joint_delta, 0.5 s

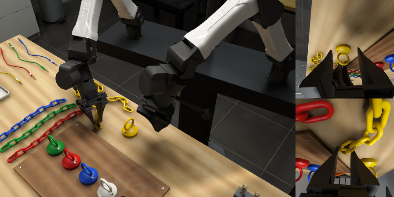R joints 9 36 103 19 63 -46, 494 -182 797, 27 50 -82, -88 48 1, 26. L joints 30 36 84 40 72 -37, 451 40 862, 12 -44 -89, 95 32 -3, 50. Camera 991 332 1543, -62 -38 -69, -51 86 -2

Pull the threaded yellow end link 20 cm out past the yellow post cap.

R503500500494500500485
